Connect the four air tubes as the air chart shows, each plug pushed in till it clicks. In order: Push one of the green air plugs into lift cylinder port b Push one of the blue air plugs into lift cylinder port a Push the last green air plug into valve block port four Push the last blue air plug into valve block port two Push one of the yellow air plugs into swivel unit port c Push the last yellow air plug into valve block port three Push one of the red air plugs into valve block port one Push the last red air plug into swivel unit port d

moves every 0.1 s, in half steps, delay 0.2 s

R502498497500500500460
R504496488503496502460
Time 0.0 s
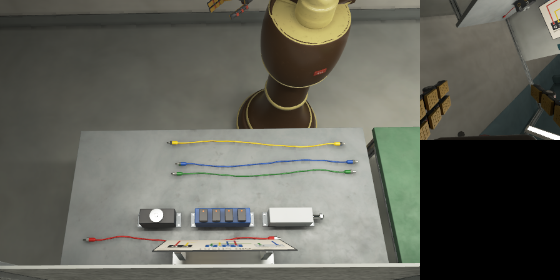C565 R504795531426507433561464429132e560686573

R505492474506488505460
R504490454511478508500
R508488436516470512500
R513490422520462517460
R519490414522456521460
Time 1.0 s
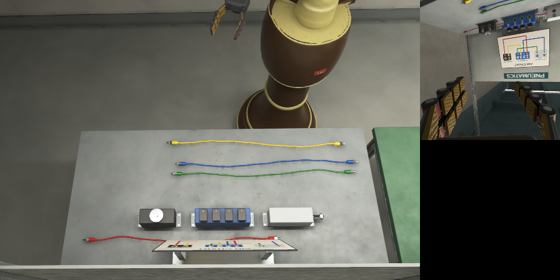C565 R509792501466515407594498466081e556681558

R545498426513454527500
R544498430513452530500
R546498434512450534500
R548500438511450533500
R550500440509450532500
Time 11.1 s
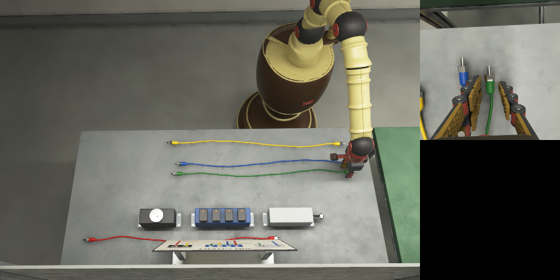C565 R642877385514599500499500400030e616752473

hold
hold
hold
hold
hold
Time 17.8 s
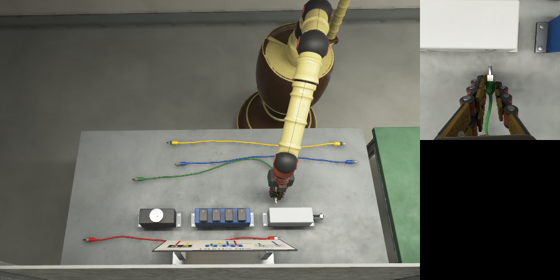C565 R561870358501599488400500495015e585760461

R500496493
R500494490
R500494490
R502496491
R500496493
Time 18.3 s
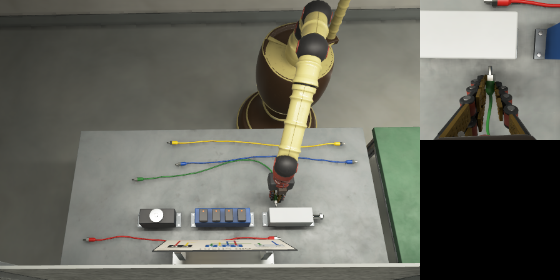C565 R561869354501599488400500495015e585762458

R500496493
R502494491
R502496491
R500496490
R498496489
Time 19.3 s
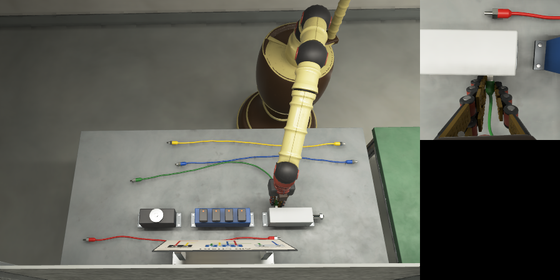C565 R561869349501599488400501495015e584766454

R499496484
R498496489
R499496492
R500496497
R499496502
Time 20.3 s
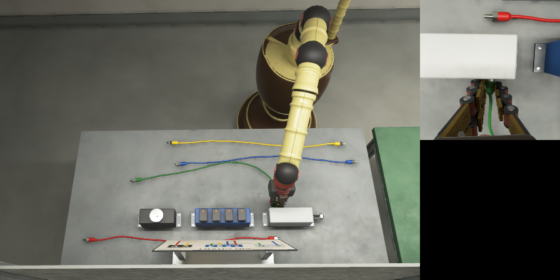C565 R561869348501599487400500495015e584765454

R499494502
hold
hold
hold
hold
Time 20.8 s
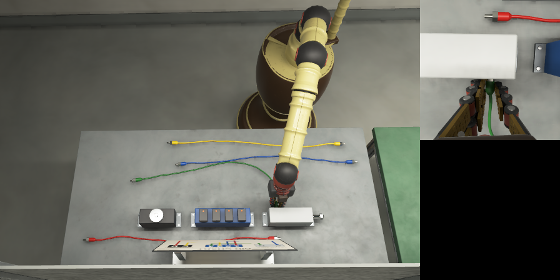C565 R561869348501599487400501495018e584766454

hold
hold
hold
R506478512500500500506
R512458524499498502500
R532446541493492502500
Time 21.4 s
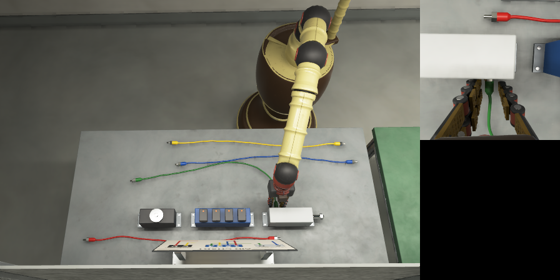C565 R561869348501599487400501495029e584765455

R551450555486486505500
R563460556476478509500
R569470551468472513500
R571482545464468515500
R572486541461466519500
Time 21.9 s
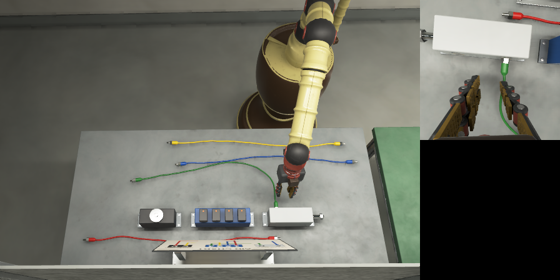C565 R572858360498596473402493483035e594747476

R575490540463462520500
R579490541467460521500
R584492542480456520500
R590496544493454522500
R592500543501452523500
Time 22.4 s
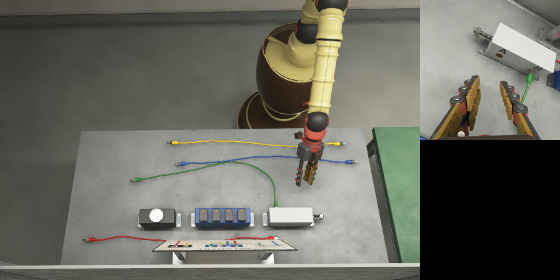C565 R593855370496582442416466458035e603739499

R594504545505452521500
R588508545515452516500
R585510543525454513500
R579514538534456511500
R573516539540460507500
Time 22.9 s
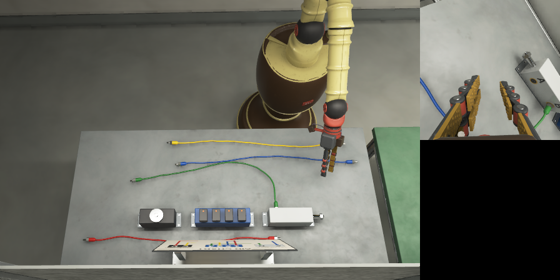C565 R614856381503583444446455429035e607737504

R569520538545462503500
R567522540546462502500
R563524536540468500500
R555524533532474497500
R543520529522480497500
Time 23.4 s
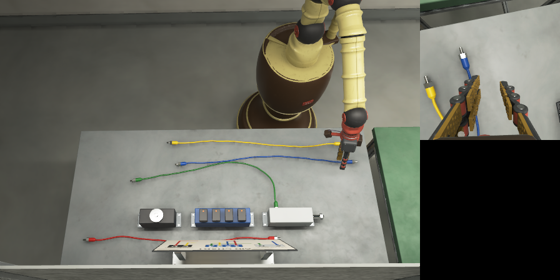C565 R634862391511597479480481404035e612739494

R529516521514486498500
R516508512507492498500
hold
R499496502501500498500
hold
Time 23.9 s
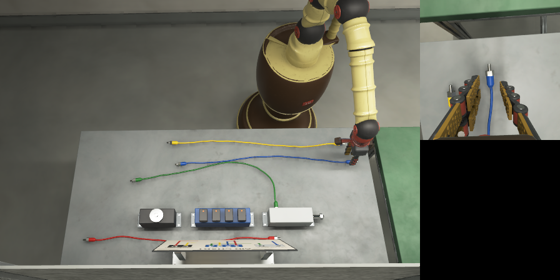C565 R645868397514599499497499400035e616743485

R499500502500500500495
R500514500500498500500
R500528500500496500500
R499534502
R499530502500498500500
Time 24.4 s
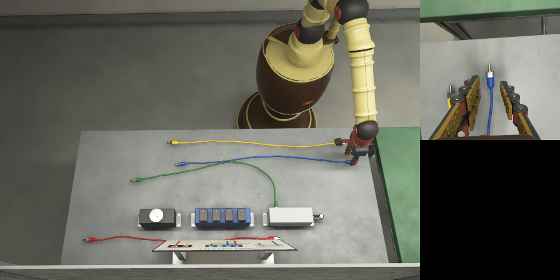C565 R645869397514599499497500400035e616743484

R499520502
R499512502
R499504502
hold
R499498502500500500469
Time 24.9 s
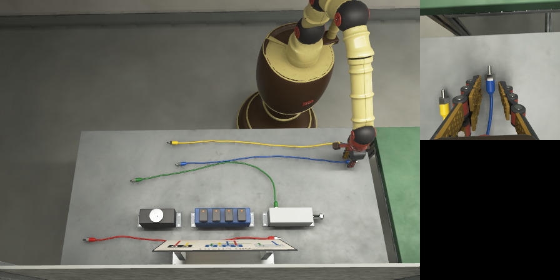C565 R645877397514599500499500400030e617747480

hold
hold
hold
hold
hold
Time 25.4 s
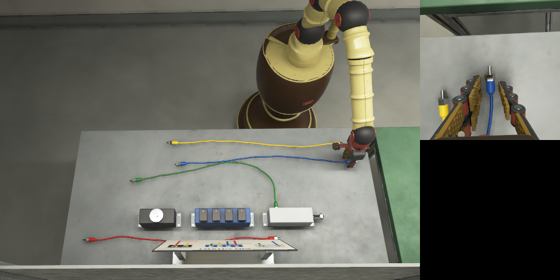C565 R645877397514599500499500400026e617747480

hold
hold
hold
hold
hold
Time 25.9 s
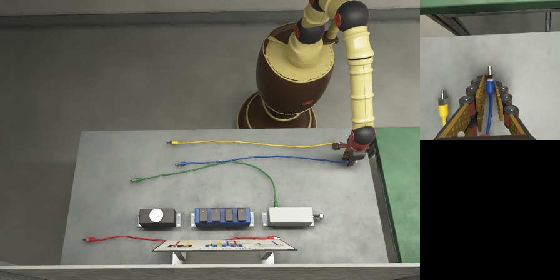C565 R645877397514599500499500400016e617747480

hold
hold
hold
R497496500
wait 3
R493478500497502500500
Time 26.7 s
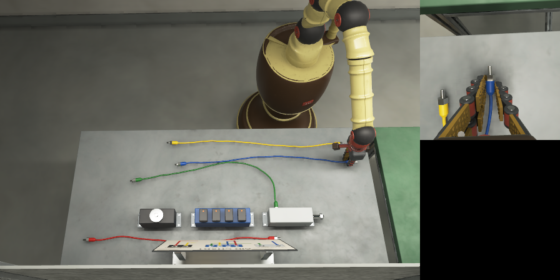C565 R645877397514599500499500400016e617747480

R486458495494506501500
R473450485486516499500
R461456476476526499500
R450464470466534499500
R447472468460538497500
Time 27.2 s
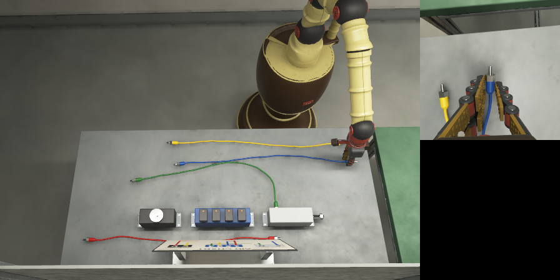C565 R640869393513598488488490401017e614742488

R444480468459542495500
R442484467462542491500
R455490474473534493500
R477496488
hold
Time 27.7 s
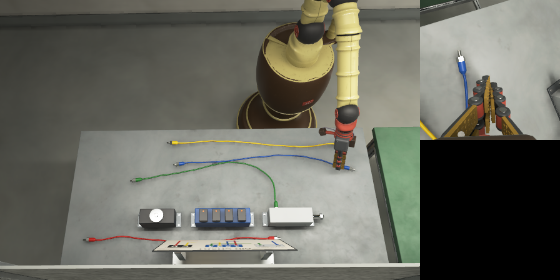C565 R626864385508588454454462420000e610739499

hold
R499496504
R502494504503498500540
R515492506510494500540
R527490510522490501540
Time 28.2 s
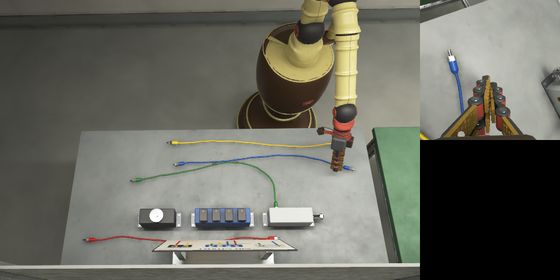C565 R625864385508588454453462420000e610738499

R539490514533484502540
R544490518539482501540
R544492518540480500540
R540494517537482497540
R532496514527486497500
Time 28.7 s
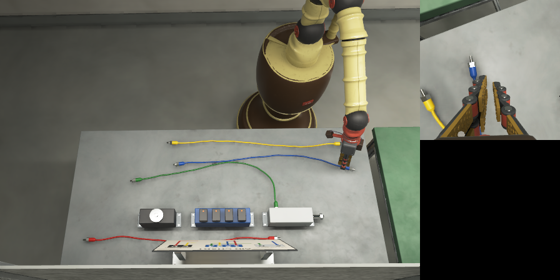C565 R635862388511597478464483408014e612739493

R523496512515492496500
R511496508507496498500
hold
hold
hold
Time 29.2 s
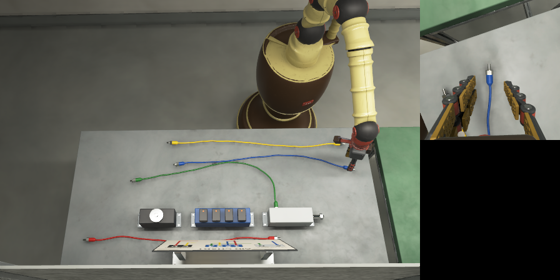C565 R641862390513599496472500404050e615742484

hold
R500514503500500500481
R500534503
R499548504
R499548502
R498540503
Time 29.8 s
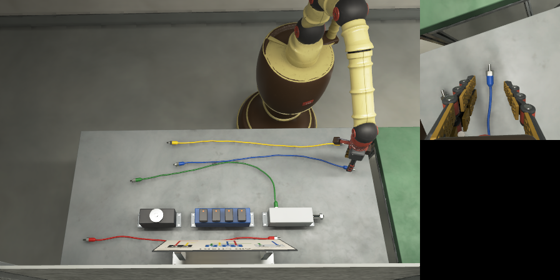C565 R641867390513599496472500404050e615744481

R499530504
R498520503
R499514502
R499504502500502500500
hold
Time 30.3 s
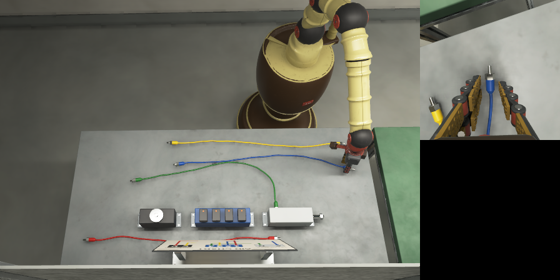C565 R641877390513599496472500404031e616747478

R499498502
R499498502498500499469
hold
hold
hold
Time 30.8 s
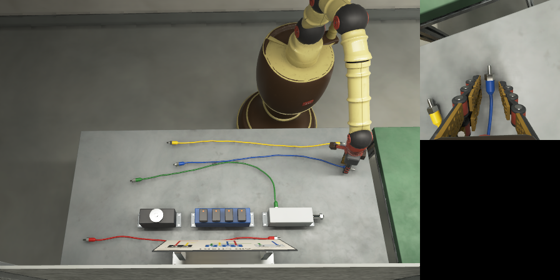C565 R641877390514599496471500404031e616747478

hold
hold
hold
hold
hold
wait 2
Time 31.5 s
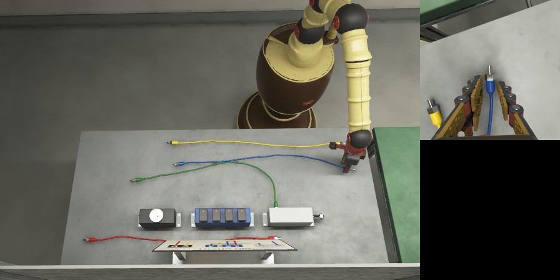C565 R641877390514599496471500404018e616747478

hold
hold
hold
hold
hold
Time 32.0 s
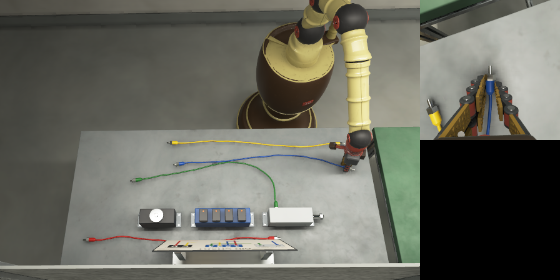C565 R641877390514599496471500404015e616747478

R496478499499502502500
R489458494494504501500
R475448487484514501500
R461454479473524500500
R452462474464530498500
R444472471458532499500
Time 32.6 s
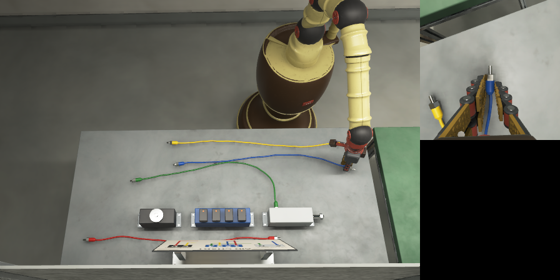C565 R639871389513599490466495406015e614744482

R440478470458536496500
R437484471460538493500
R431486469471542489500
R425490467482546484500
R419494462491550481500
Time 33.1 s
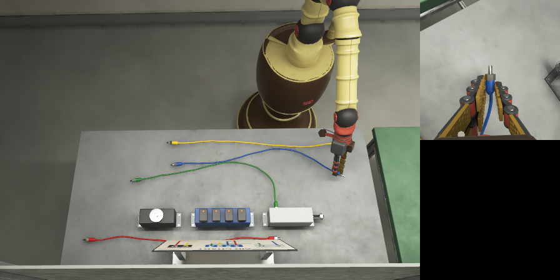C565 R624864381507588454439467428015e609739496

R417498464498550479500
R422498465511546481500
R427502468523542482500
R435506467533538485500
R442512467538534486500
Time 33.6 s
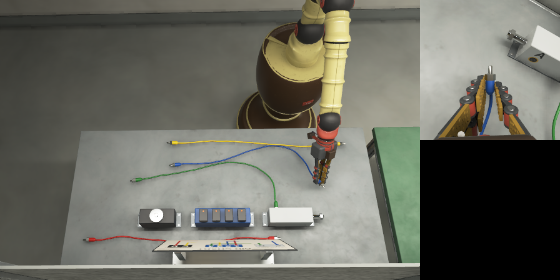C565 R602863370500587450408480465015e603742488

R451512466537530490500
R459514467533526492500
R469512467526520495500
R481510469518516496500
R492504474
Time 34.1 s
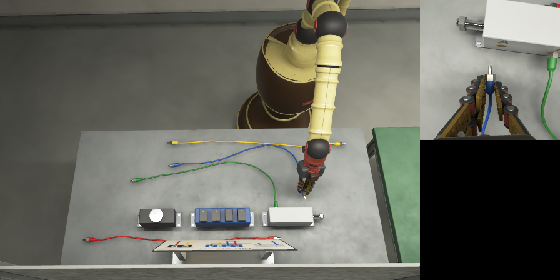C565 R589867361500598479401497487015e598750470

R497502483
R500498493499500502500
hold
hold
hold
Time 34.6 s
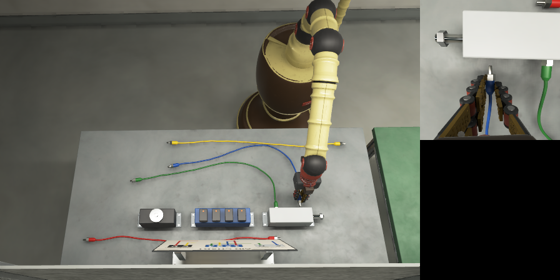C565 R586869355501599487400500494015e596757460

hold
hold
R503494502
hold
hold
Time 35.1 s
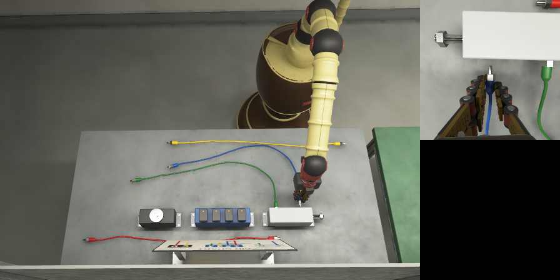C565 R586870355500599487400500494015e596757460

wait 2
R502496501
R502496497
R503496492
R503496490
R502496491
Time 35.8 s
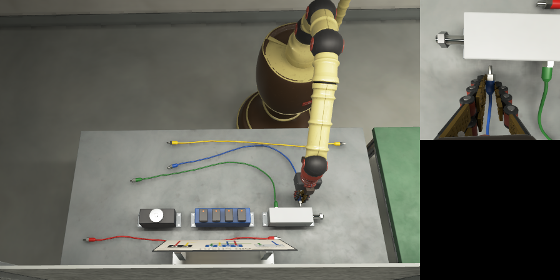C565 R586869355501599487400500494015e596757460

R502496491
R502496491
R500496490
R500496490
R501496488
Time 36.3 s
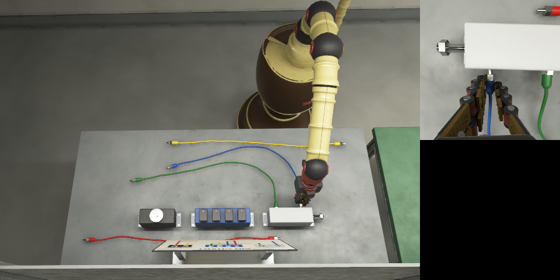C565 R587869351501599487400500494015e596759457

R501496488
R501496486
R500496483
R500498480
R500498483
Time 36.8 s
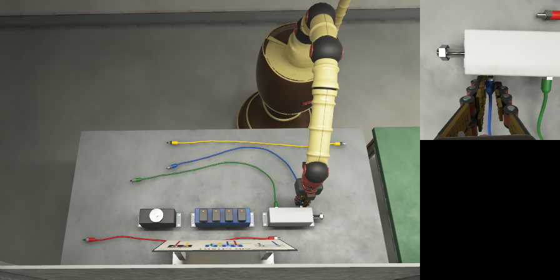C565 R587869349501599488400500494015e596761455

R500496487
R500496490
R499496494
R500496500
R499496504496500499500
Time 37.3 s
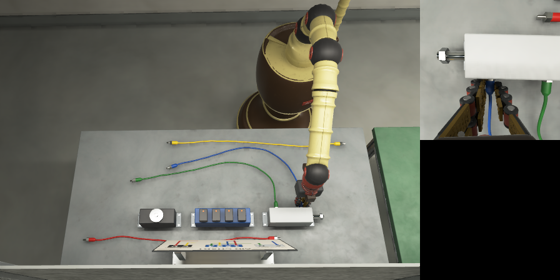C565 R587869348501599489400500494015e596763453

R500496507
hold
hold
R500496503500500500514
R502496501
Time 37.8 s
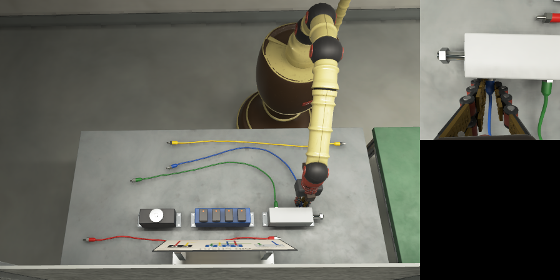C565 R587869348501599487400500494015e596761455

R500496500
hold
hold
hold
R502496504
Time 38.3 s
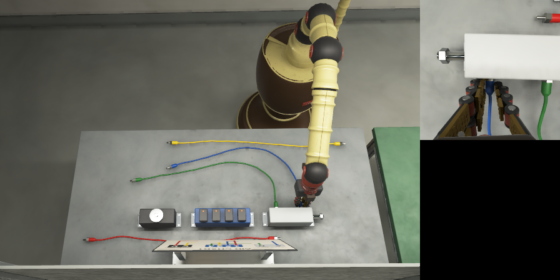C565 R586869348501599487400500494020e596761455

hold
hold
hold
R500480513500500500506
R503462527500502500500
R506450546496508499500
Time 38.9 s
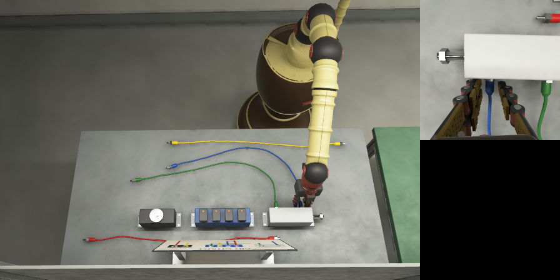C565 R586869348501599487400500494029e596760456

R508452563493516500500
R511460573488528496500
R512470571485540494500
R512478568483544493500
R512482564482546491500
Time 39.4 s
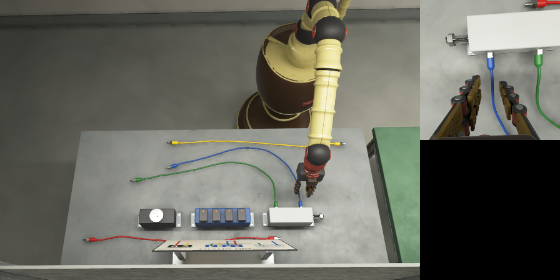C565 R588859361500598481400502506035e598748470

R512486561481546489500
R513486560481544486500
R513488560482544484500
R514488562480544483500
R515490563479544482500
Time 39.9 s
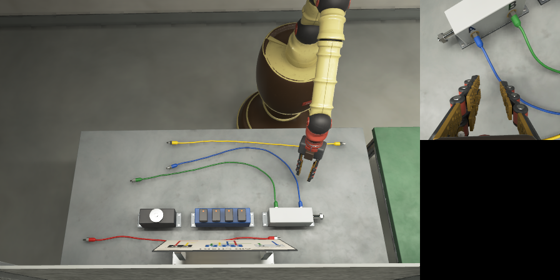C565 R591855377498593464412516545035e601737493

R514490565480542480500
R514492562483536483500
R513492557486528485500e508498563
R511496543491518488500
R507496530496512492500
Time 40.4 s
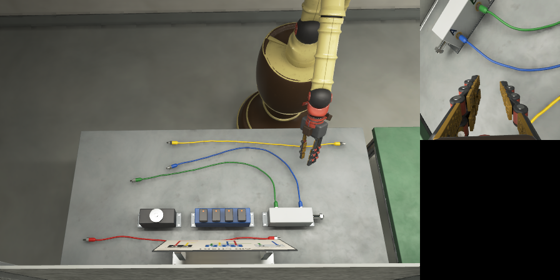C565 R594853394496585448440540569035e603732514

R504496515498506496500
hold
hold
hold
R498496503
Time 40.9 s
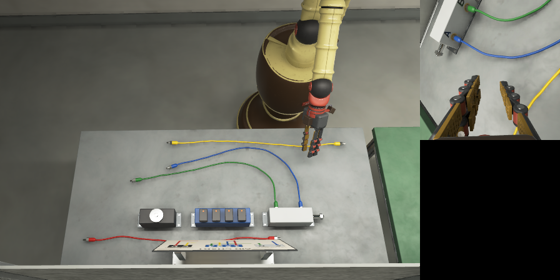C565 R596853400496583444450547573035e604732522

hold
B500499500
B499495500
B498490500
B497485500
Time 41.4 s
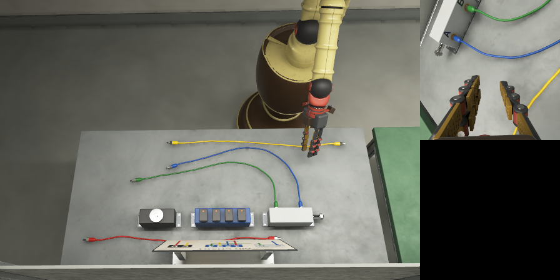C565 R596853401496583444450547573035e604732522

B496480500
B495474500
B494469500
B493465500
B492460500
